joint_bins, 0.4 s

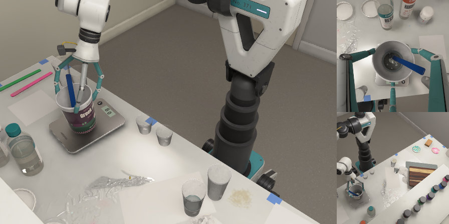R joints 69 86 -64 128 -110 74 -12, 470 -335 136, 42 -3 -91, -50 -84 -21, 107, tips 0 -59 199, 51 30 200, -53 31 199. Torso joints 299. Camera 796 381 810, -51 -49 -71, -69 72 0

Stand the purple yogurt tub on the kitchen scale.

127 127 128 127 129 128 127 135 128 128 128 128 128 128 128 128 128 128
